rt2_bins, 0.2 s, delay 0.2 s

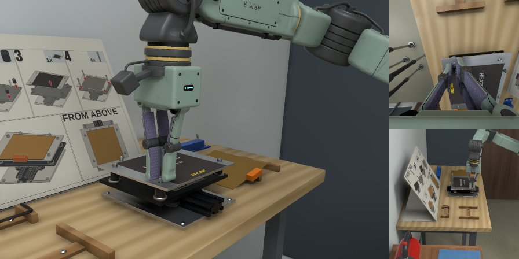R 364 541 85, 0 0 -100, 84 54 0, 6. Base. Camera -159 628 259, 95 -24 -21, -23 -97 5

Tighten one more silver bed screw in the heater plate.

0 126 128 128 128 128 36 255 128 128 128
